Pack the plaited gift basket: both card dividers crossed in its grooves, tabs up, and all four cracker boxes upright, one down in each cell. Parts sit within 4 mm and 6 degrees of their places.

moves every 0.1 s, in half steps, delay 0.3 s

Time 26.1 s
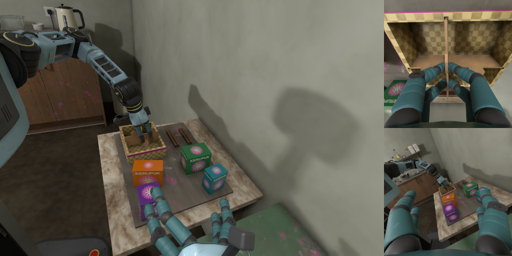C535 R504574301478516596592535515112t519434631i519566631m481566631r481434631e444585235 L462628418524596510460501592000t519505630i519493630m481493631r481506630e389551454

L498518499
hold
hold
hold
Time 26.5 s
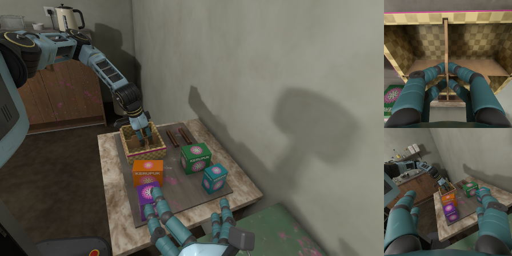C535 R504574301478516596592535515112t519434631i519566631m481566631r481434631e444585235 L462633419524596510460501591000t519505630i519493630m481493631r481506630e390552454

Lt500483491i500528482m500528482r500473482
Lt500494497i500510495m500510495r500490495
Lt500501500i500499500m500499500r500501500
Lt500503500i500497500m500497500r500503500
Lt500505500i500495500m500495500r500505500
Lt500509500i500492500m500493500r500508500
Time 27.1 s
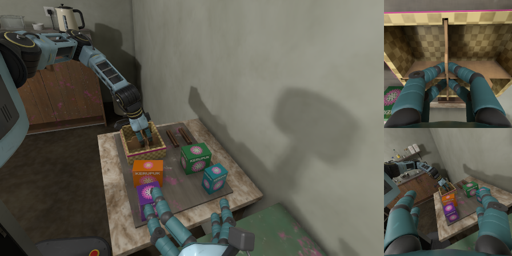C535 R504574301478516596592535515112t519434631i519566631m481566631r481434631e444585235 L462634418524596510460501592000t519506631i519492631m481493631r481507630e390553454

Li500494500
Li500497500
L498496499t500501500
L498482499
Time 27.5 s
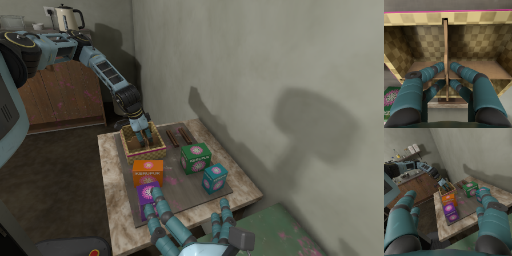C535 R504574301478516596592535515112t519434631i519566631m481566631r481434631e444585235 L462634419524596510460501592011t519513631i519486631m481487631r481513631e390553454

L499464497
L507436494
L520414490t500507500i500494500m500493499r500507500
L549414477501502498500t500519500i500482500m500482499r500518500
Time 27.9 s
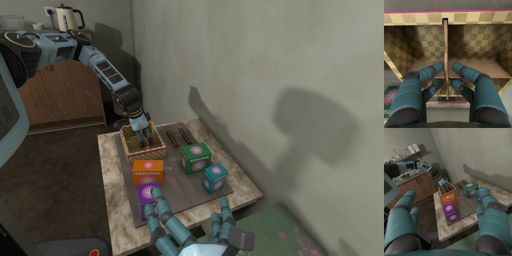C535 R504574301478516596592535515112t519434631i519566631m481566631r481434631e444585235 L462633418524596510460501592015t519515631i519484631m481484631r481516631e390553454

L580426463502502496500t500529500i500471500m500471500r500529500
L606450449504502495500t500528500i500470500m500471500r500529500
L623470441503500493500
L629484437503500493500e629532453
